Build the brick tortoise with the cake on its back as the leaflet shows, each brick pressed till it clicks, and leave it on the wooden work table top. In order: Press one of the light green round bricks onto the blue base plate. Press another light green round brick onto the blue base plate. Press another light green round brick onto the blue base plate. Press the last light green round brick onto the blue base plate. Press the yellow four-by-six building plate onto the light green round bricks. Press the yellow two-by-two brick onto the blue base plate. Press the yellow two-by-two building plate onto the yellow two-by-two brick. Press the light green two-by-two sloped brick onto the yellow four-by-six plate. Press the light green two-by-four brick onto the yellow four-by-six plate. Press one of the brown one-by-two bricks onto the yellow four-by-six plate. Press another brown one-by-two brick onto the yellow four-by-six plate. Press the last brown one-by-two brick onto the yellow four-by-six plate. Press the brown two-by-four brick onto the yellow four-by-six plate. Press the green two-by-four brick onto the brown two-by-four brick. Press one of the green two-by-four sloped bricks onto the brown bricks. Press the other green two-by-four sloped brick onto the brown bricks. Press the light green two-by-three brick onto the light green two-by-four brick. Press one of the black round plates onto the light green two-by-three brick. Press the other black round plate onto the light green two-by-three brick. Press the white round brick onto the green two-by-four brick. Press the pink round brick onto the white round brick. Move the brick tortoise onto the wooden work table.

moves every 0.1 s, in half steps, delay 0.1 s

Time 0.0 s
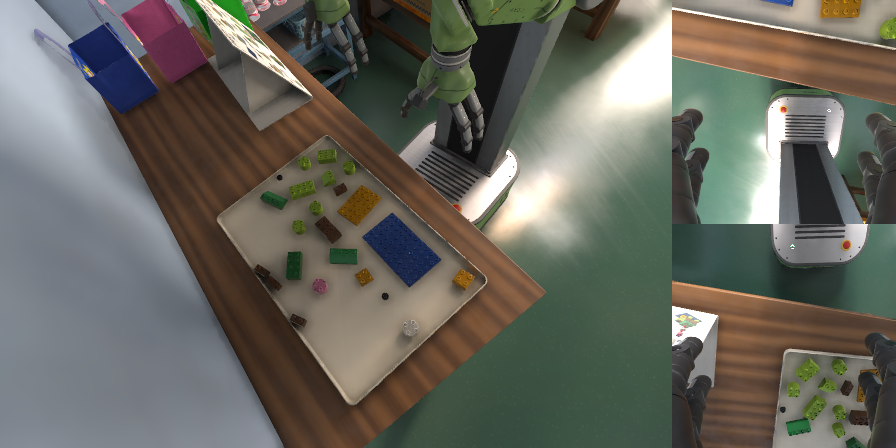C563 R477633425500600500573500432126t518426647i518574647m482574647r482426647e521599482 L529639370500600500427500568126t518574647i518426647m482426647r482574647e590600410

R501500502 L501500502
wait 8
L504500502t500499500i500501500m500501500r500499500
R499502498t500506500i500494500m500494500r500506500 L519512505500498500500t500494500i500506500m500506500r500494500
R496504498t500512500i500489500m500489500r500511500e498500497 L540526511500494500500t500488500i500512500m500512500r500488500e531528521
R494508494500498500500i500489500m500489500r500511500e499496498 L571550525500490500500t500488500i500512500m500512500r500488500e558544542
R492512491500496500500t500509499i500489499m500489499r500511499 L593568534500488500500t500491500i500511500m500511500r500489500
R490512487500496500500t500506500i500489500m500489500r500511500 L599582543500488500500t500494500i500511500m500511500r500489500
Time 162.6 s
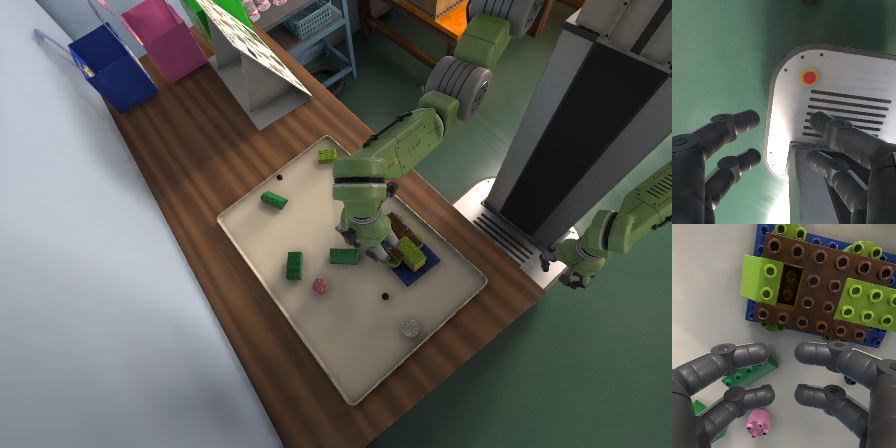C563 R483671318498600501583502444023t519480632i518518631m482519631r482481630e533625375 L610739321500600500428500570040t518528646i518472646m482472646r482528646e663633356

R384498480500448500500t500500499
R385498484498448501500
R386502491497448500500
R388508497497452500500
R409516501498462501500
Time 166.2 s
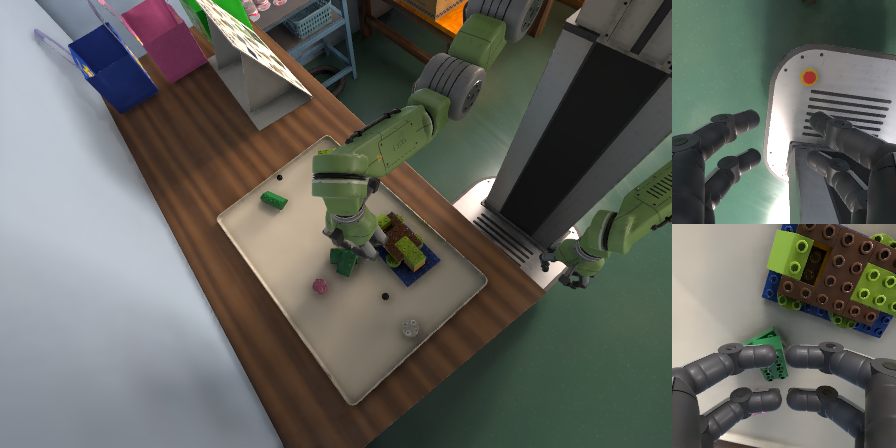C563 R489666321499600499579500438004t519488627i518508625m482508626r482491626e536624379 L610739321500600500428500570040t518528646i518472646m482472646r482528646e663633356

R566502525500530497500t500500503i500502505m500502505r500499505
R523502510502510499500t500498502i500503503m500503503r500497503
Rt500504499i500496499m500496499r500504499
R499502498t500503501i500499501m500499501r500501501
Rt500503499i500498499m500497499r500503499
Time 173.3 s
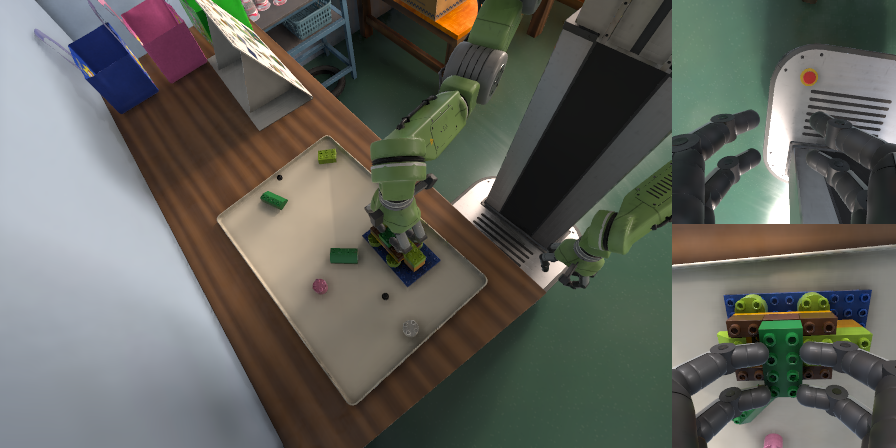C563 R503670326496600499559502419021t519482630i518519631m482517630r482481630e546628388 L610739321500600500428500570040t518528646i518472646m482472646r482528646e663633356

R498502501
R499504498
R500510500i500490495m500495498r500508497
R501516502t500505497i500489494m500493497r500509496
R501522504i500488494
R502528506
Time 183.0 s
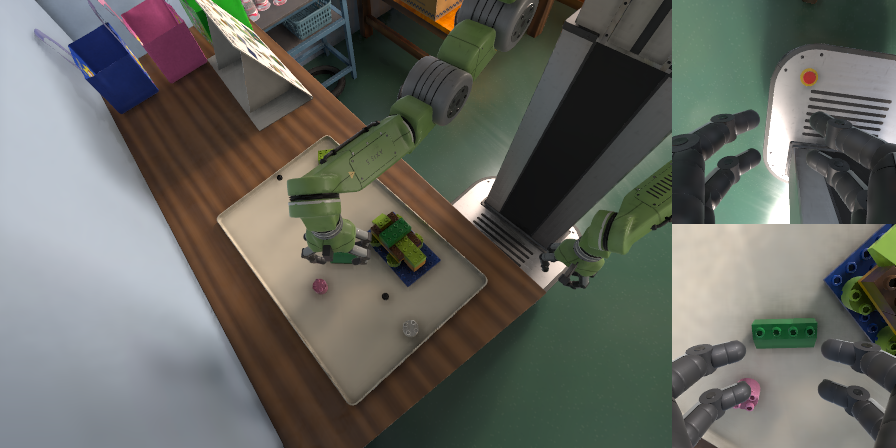C563 R473675316500600500600500492055t519464635i518535635m482535635r482465635e526621372 L610739321500600500428500570040t518528646i518472646m482472646r482528646e663633356

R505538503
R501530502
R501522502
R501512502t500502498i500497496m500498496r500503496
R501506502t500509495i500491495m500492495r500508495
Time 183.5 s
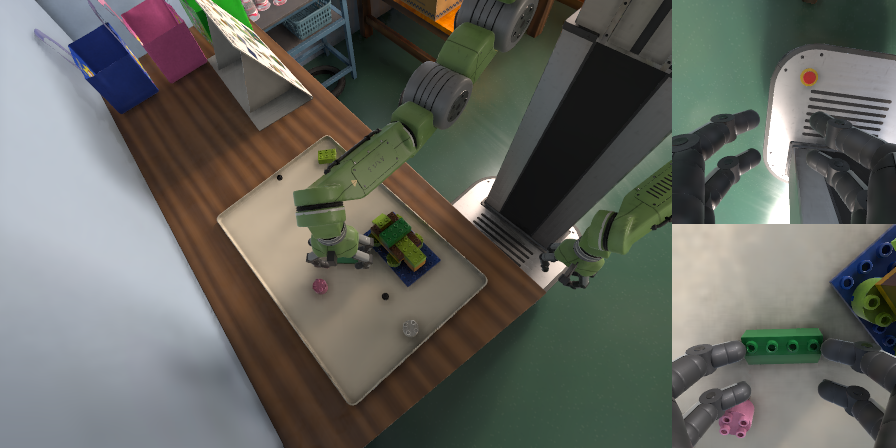C563 R474683317500600500600500492055t519465635i518535634m482535635r482465635e527624372 L610739321500600500428500570040t518528646i518472646m482472646r482528646e663633356

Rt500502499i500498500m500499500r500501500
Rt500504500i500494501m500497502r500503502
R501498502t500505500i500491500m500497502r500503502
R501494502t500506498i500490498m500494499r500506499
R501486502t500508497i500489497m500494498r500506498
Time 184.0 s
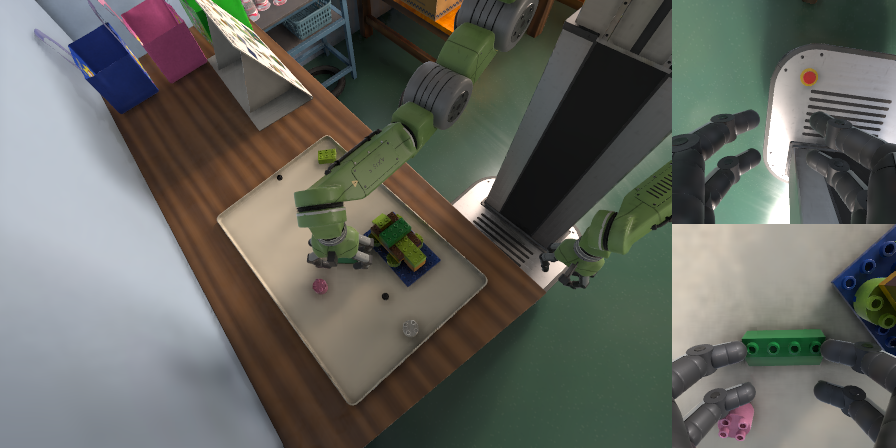C563 R474683317500600500600500492054t519465634i518535634m482530634r482471634e527624372 L610739321500600500428500570040t518528646i518472646m482472646r482528646e663633356

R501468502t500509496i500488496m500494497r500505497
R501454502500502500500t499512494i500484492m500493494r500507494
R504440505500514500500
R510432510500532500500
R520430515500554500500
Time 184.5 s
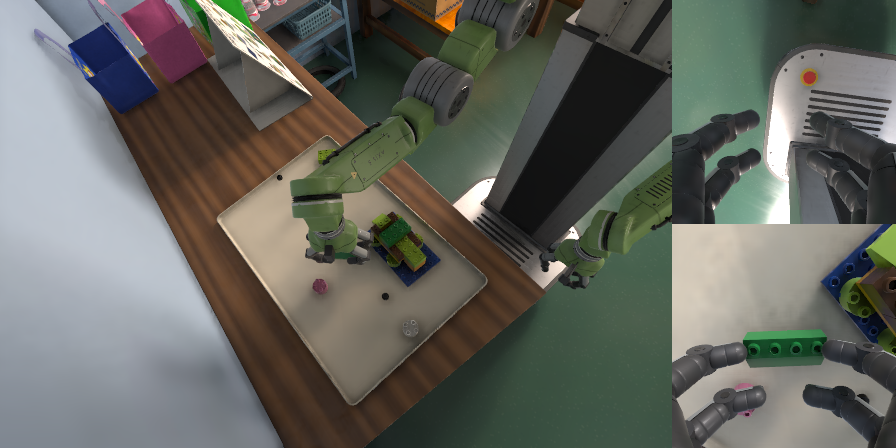C563 R474672317500600500599500485054t518466632i518536633m482521628r482479627e527620373 L610739321500600500428500569040t518528646i518472646m482472646r482528646e663633356

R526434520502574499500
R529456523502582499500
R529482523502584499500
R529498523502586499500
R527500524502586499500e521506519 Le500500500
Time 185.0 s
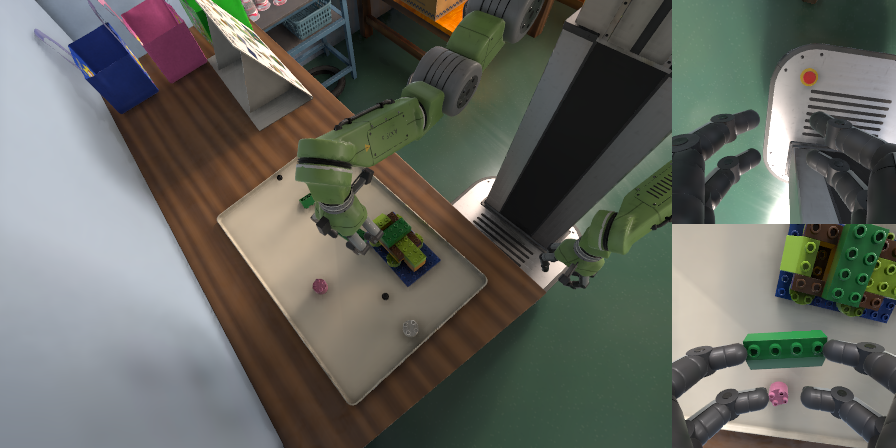C563 R482661323499600500561500421055t518466632i518536633m482520627r482480627e532621377 L610739321500600500428500569040t518528646i518472646m482472646r482528646e663633356

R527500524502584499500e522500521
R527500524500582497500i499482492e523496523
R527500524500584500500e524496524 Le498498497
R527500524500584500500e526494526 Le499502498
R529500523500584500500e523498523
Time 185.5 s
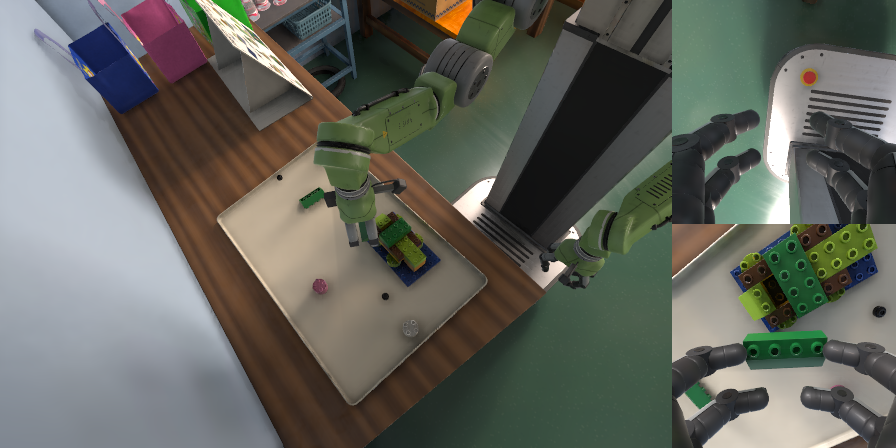C563 R488661329500600500497500400055t518466632i518536632m482520627r482480627e539621384 L610739321500600500428500569040t518528646i518472646m482472646r482528646e663633356

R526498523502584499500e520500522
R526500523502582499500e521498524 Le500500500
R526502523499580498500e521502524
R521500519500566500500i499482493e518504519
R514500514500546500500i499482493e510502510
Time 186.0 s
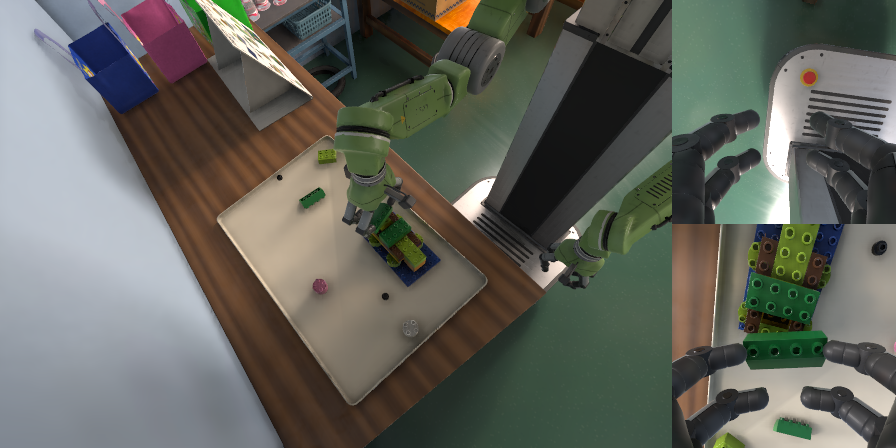C563 R495661335500600499430500428055t518466632i518536632m482520627r482480627e544621390 L610739321500600500428500569040t518528646i518472646m482472646r482528646e663633356

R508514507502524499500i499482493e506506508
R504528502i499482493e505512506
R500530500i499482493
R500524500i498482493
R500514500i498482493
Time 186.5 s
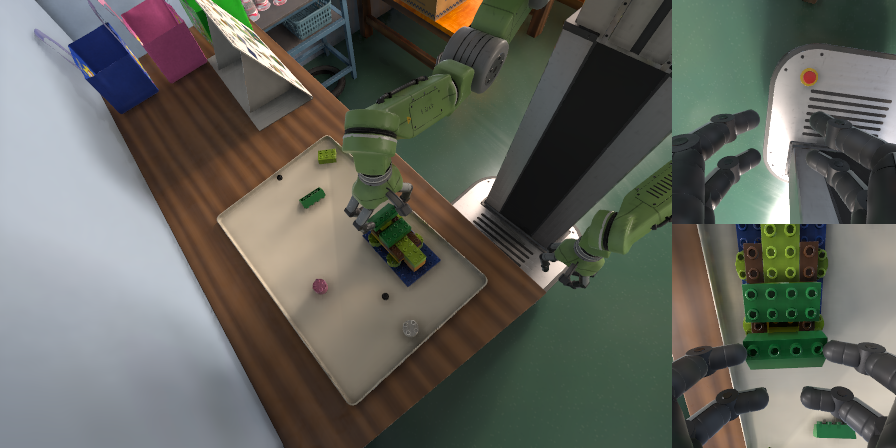C563 R496666336500600501420501440055t518466632i518536632m482520627r482480627e545624391 L610739321500600500428500569040t518528646i518472646m482472646r482528646e663633356

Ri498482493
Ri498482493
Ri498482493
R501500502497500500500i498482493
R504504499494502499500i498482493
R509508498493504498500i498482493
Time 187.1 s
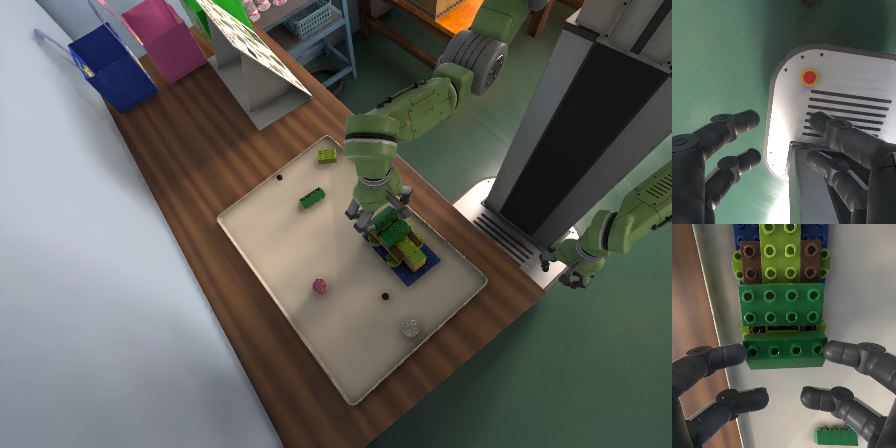C563 R496667336500600499420500440055t518466632i518536632m482520627r482480627e546625392 L610739321500600500428500570040t518528646i518472646m482472646r482528646e663633356

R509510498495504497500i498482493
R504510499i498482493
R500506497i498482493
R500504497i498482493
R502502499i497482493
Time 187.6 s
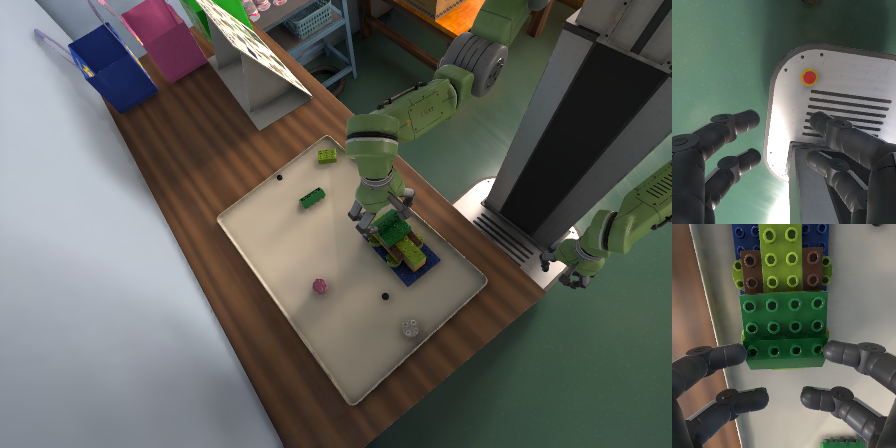C563 R498670335502600496419500442055t518466632i518536632m482520627r482480627e546627392 L610739321500600500428500569040t518528646i518472646m482472646r482528646e663633356

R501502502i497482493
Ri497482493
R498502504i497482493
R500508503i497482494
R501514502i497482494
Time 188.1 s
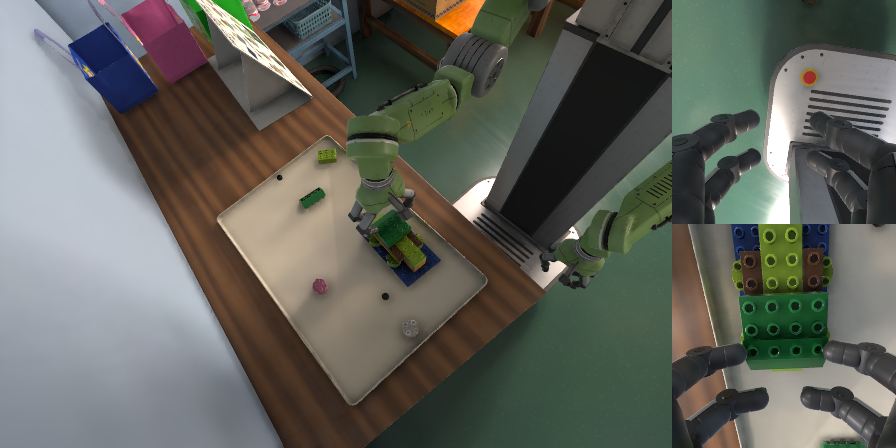C563 R498670335502600496419499442055t518466632i518536631m482520627r482480627e546627393 L610739321500600500428500569040t518528646i518472646m482472646r482528646e663633356

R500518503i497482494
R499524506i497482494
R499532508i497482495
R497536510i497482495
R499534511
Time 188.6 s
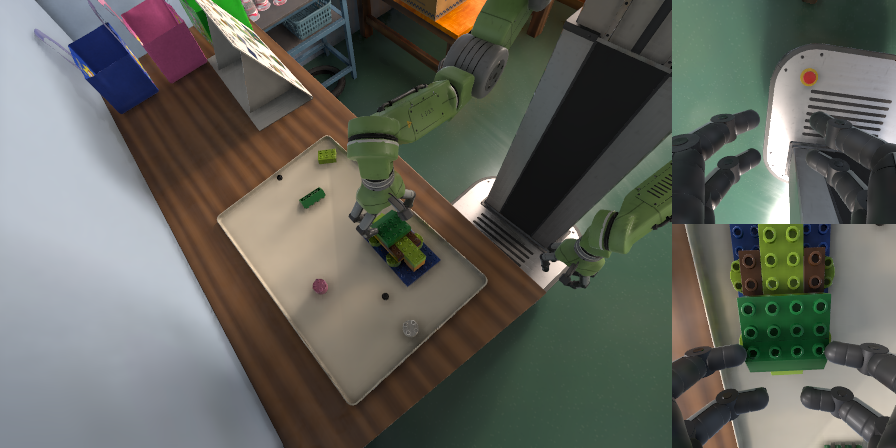C563 R498672335502600494419498442056t518466629i518538629m482520627r482480627e547629393 L610739321500600500428500569040t518528646i518472646m482472646r482528646e663633356

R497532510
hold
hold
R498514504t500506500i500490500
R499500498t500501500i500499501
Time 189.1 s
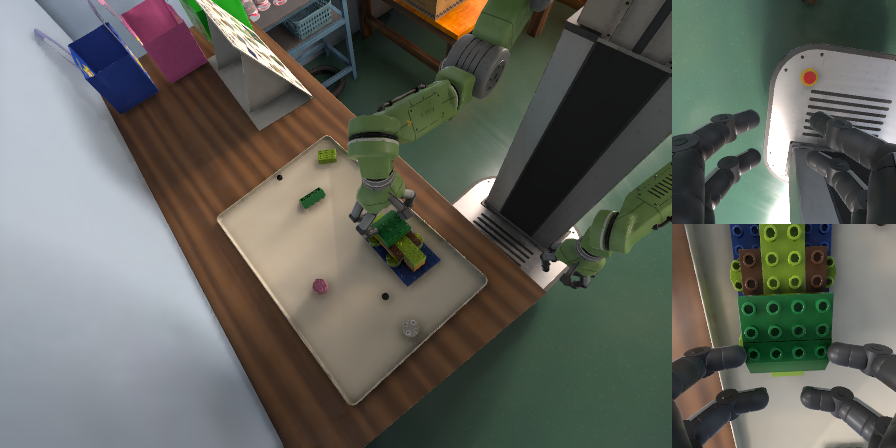C563 R498672335502600495419498442056t518466629i518538629m482520627r482480627e547629393 L610739321500600500428500569040t518528646i518472646m482472646r482528646e663633356

R500494497t500499501i500501502m500501500r500499500
R499488498t500499501i500502503m500502500r500498500
R500478500t500498503i500503504m500503500r500497500
R502468499t500500501i500499500
R503462500t500497506i500502507m500512508r500488508
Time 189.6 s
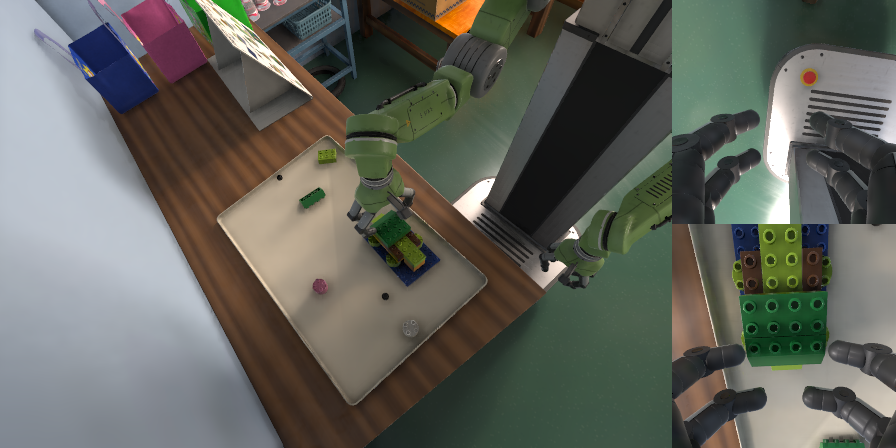C563 R498666335502600496419499442059t518465632i518540632m482523627r482477627e546626392 L610739321500600500428500570040t518528646i518472646m482472646r482528646e663633356

R497460502t500492513i500502512m500518516r500482516
R479474506503500500500t500489514i500508514m500520518r500480518
R457490511505500503500t501493509i500504509
R428500519509502505500t501498504i500501504m500506505r500494505
R406502529511504507500t500499501
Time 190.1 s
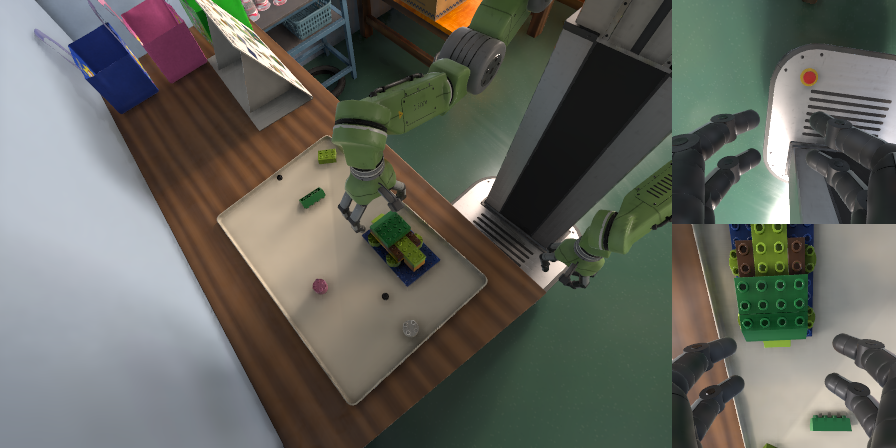C563 R489662337500600500418500442076t518455647i518547646m482544646r482456646e542622389 L610739321500600500428500569040t518528646i518472646m482472646r482528646e663633356

R397510541511504507500t500499500
R399520547512502508500t500500499i500499500r500499500e454494488
R403534554512502508500
R408544558510502510500
R429542552507502509500
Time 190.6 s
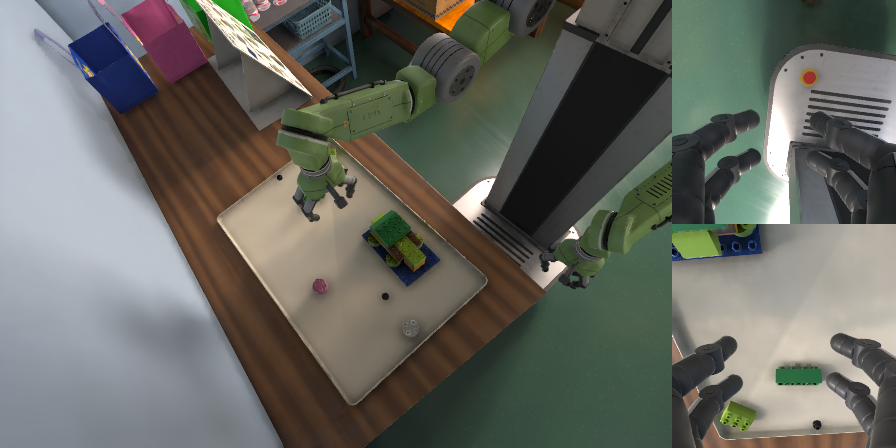C563 R463669350495599510417501444075t518455646i518546647m482545646r482455646e529621385 L610739321500600500428500570040t518528646i518472646m482472646r482528646e663633356

R452530536505502506500
R477516519
hold
R501500502
hold
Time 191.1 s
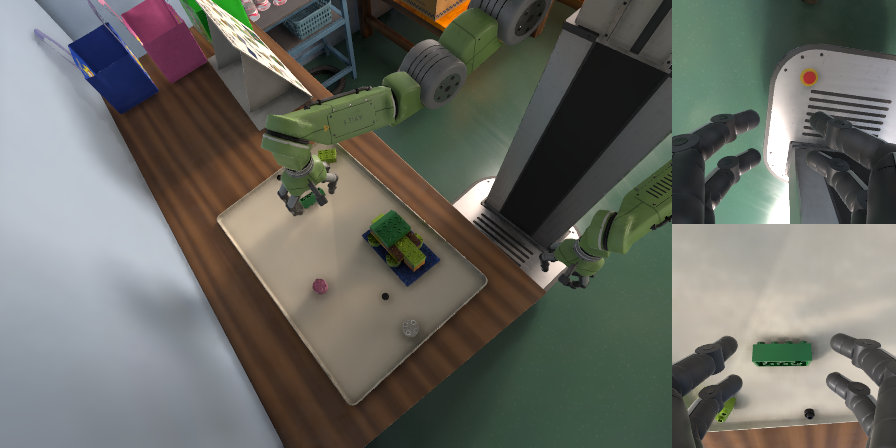C563 R456673355493599512416501445074t518455646i518546647m482545646r482455646e526623386 L610739321500600500428500570040t518528646i518472646m482472646r482528646e663633356

R501502502
R503520500500500503500
R506538501
R506544501
R503536500
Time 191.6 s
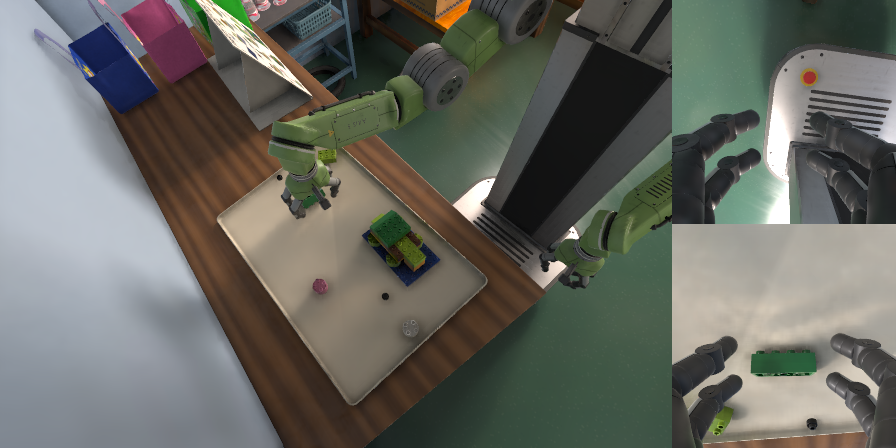C563 R457681355492599512416500445074t518455646i518546647m482545646r482455646e528627386 L610739321500600500428500570040t518528646i518472646m482472646r482528646e663633356

R502526499
R500516500t500504496i500497498m500497497r500504496
Rt500508491i500491491m500491490r500510489
Rt500512487i500487485m500488485r500513485
Rt500510489i500490490m500492491r500508492
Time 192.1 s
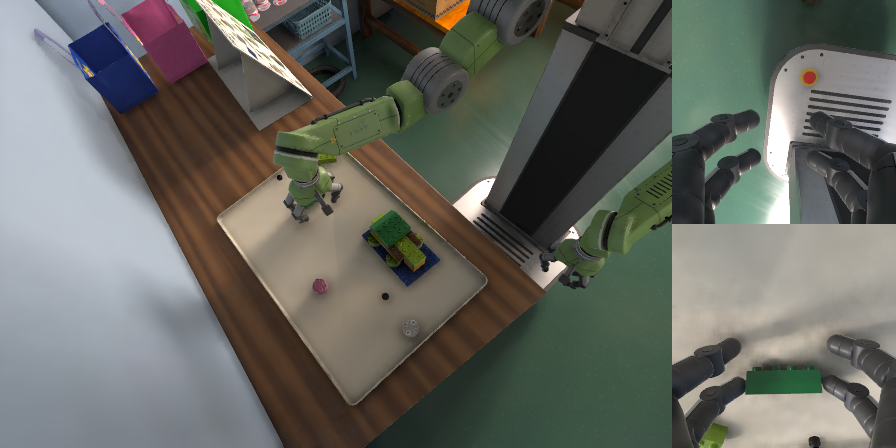C563 R457684355491599512416499445053t518465636i518534636m482538636r482463635e528628386 L610739321500600500428500570040t518528646i518472646m482472646r482528646e663633356

Rt500506500i500500505m500497505r500503505
Rt500499507i500500509m500494507r500506507
Ri500499507m500493506
Rt500500501i500494499m500490498r500509498
Rt500502498i500495497
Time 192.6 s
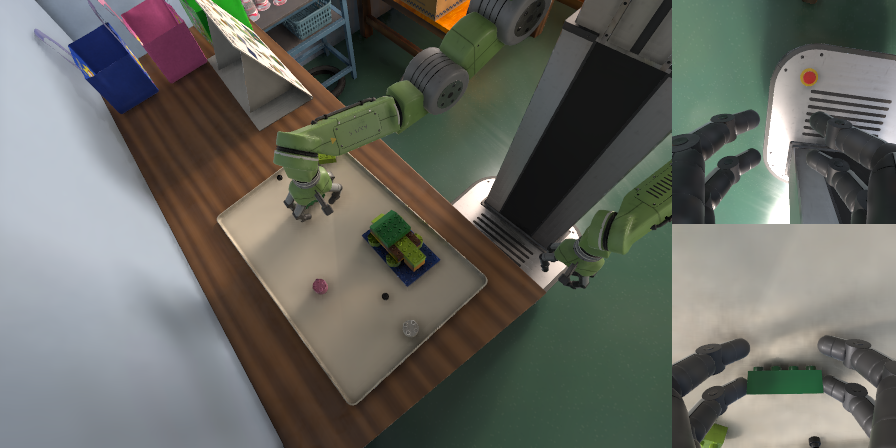C563 R457683355491599512416499445050t519467641i518533642m482538642r482463642e528628386 L610739321500600500428500570040t518528646i518472646m482472646r482528646e663633356

R503500500r500509496
hold
hold
hold
hold
hold
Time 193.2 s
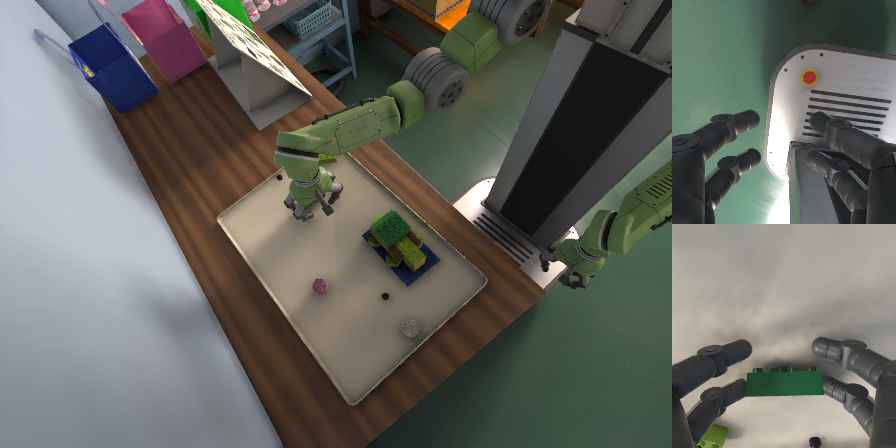C563 R457684355491599512416499445045t519468638i518529640m482538641r482463639e528628387 L610739321500600500428500570040t518528646i518472646m482472646r482528646e663633356

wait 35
R501498502
R501490502
R500482500
R500468500
R500458500500498500500
R498460501502484499500
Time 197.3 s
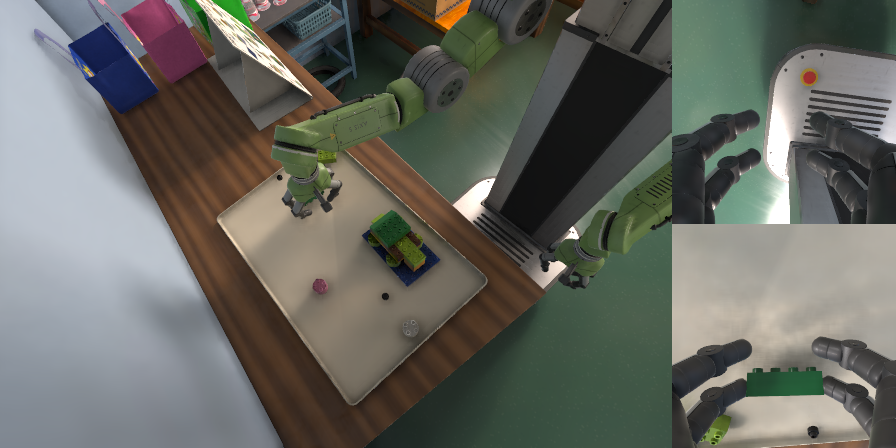C563 R457678355491599512417499445045t519468638i518529640m482538641r482463639e528626386 L610739321500600500428500570040t518528646i518472646m482472646r482528646e663633356

R498470501503468495500
R497482502504446492500e494476499 Le499500498
R496492501504426489500e496478501
R496500501504418489500e494480499 Le499498498
R494500499504416489500
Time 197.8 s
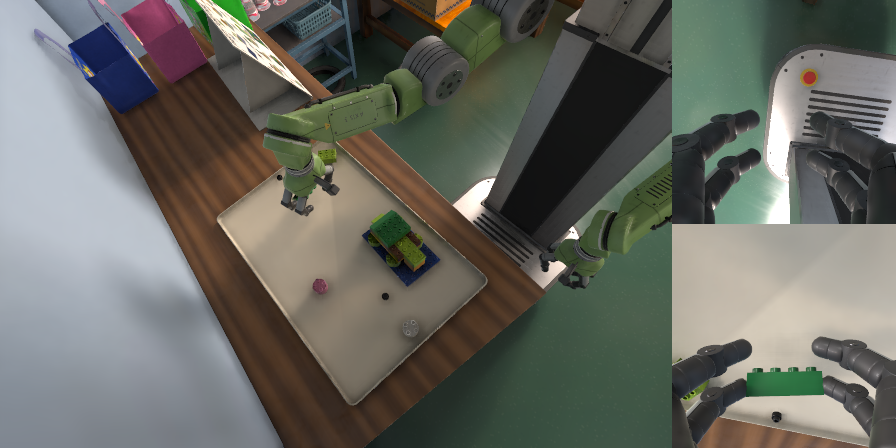C563 R456674355492599511456506411045t519468638i518529640m482538641r482463639e527621386 L609739321500600500428500570040t518528646i518472646m482472646r482528646e663633356

R494500502504416489500
R493498501503416490500
R494498502503416490500
R496498501503416490500
R496498501501418492500
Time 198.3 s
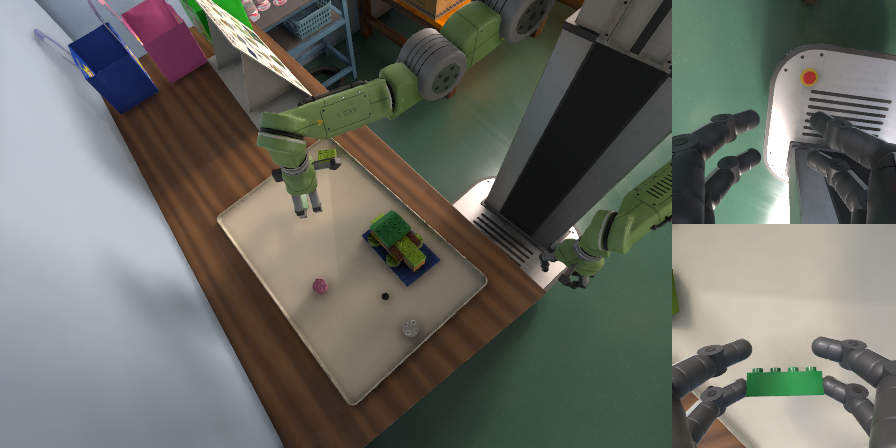C563 R454674355494599509531510406045t519468638i518529640m482538641r482463639e525617386 L610739321500600500428500570040t518528646i518472646m482472646r482528646e663633356

R494498499501416492500
R494498502502416493500
R494498502502416493500e494478499 Le500502500
R494500502502416493500
R493498501499416493500
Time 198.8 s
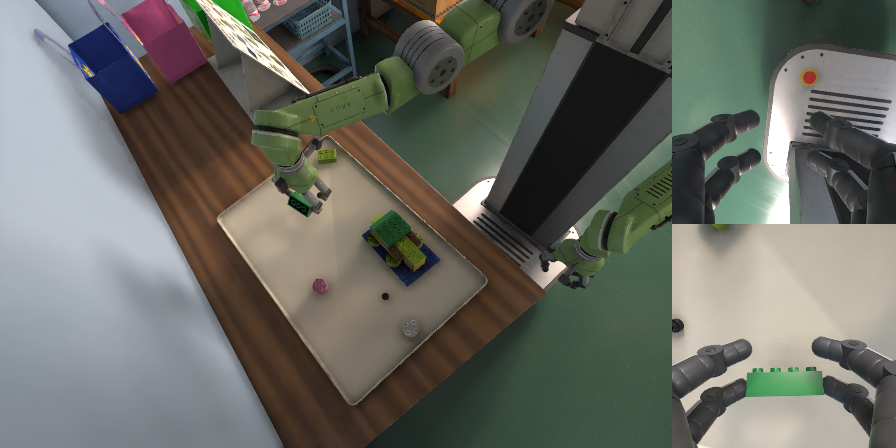C563 R452674355496600506592506461045t519468638i518529640m482538641r482463639e523613386 L610739321500600500428500569040t518528646i518472646m482472646r482528646e663633356

R494498502501416494500
R496498501501416494500
R496498501499416496500
R496498501499416496500
R494496502499416496500
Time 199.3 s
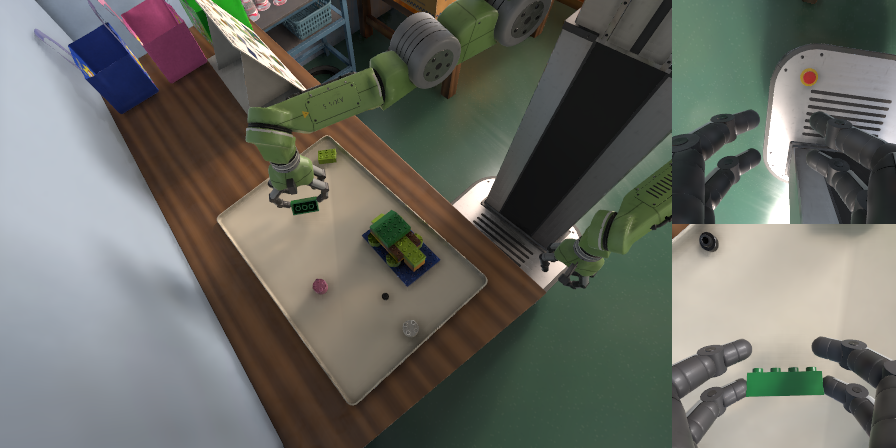C563 R451674355498600504596501529045t519468638i518529640m482538641r482463639e521610386 L610739321500600500428500570040t518528646i518472646m482472646r482528646e663633356

R493494501499416496500
R494494502499416496500e493492501
R494492502498416497500e493502501
R496490501498416497500e493500501
R496490501498418497500e493498501
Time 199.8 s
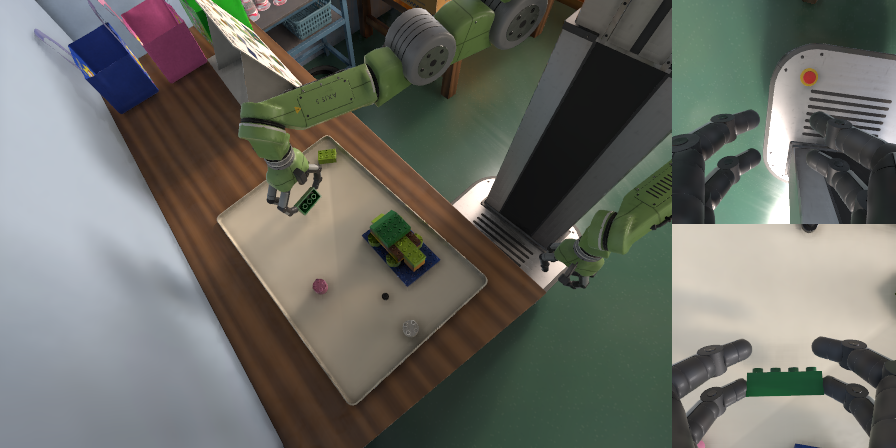C563 R449672355499600501548499587045t519468638i518529640m482538641r482463639e519608386 L610739321500600500428500569040t518528646i518472646m482472646r482528646e663633356

R496492501499434498500e493502501 Le500498500
R498492501498454501500e501504502
R501494502501476514500
R504498502505492529500
R507500499508500545500e578552517 Le498500501
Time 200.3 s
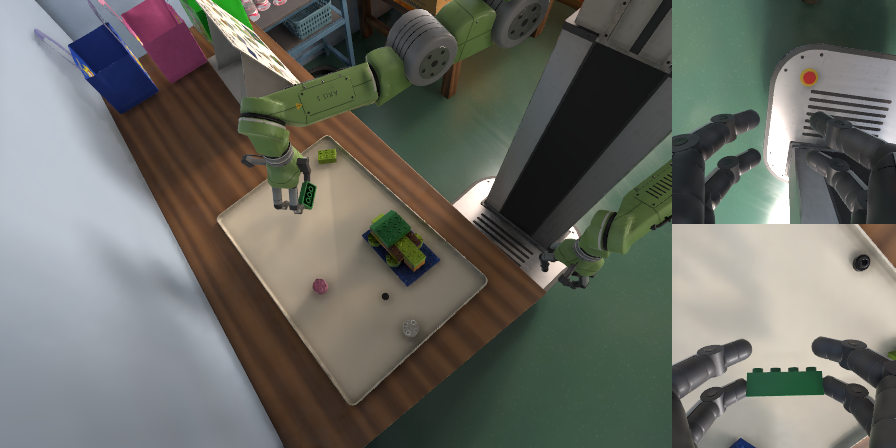C563 R448671356490599502514500599045t519468638i518529640m482538641r482463639e524610388 L609739321500600500428500570040t518528646i518472646m482472646r482528646e663633356

R512502498509502557500
R514506499510500564500
R512506498509500567500
R512510498509500567500
R512514498508500565500
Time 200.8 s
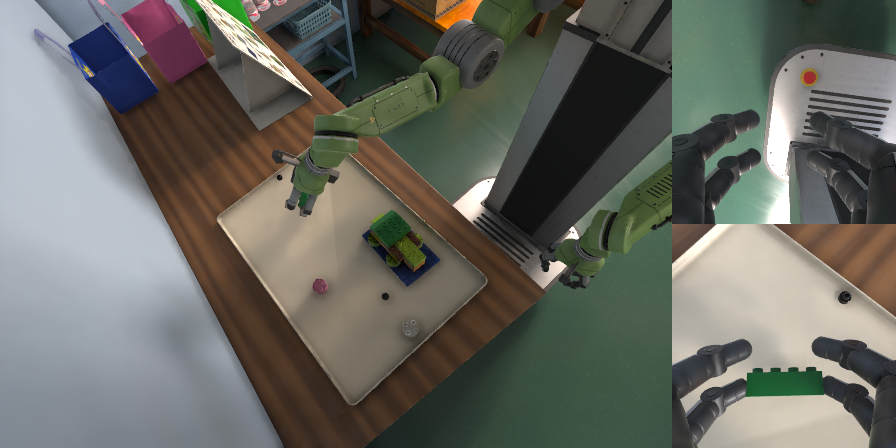C563 R449672355439579509514499599045t519468638i518529640m482538641r482463639e548625397 L610739321500600500428500570040t518528646i518472646m482472646r482528646e663633356

R512516498509500559500
R510518500507500551500
R507518499504500537500
R505518496503500526500
R503514498
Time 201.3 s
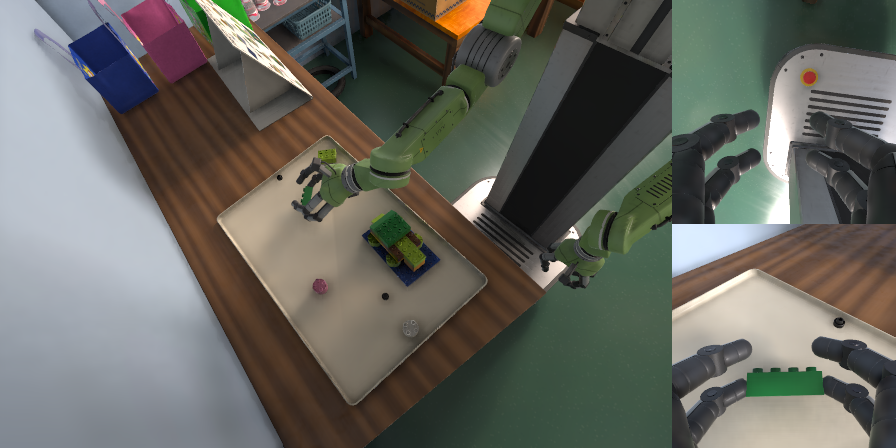C563 R450675355414549513515500599045t519468638i518529640m482538641r482463639e556632403 L610739321500600500428500570040t518528646i518472646m482472646r482528646e663633356

R503514500
R507510499
R514508499
R519508498
R516510498m500491498
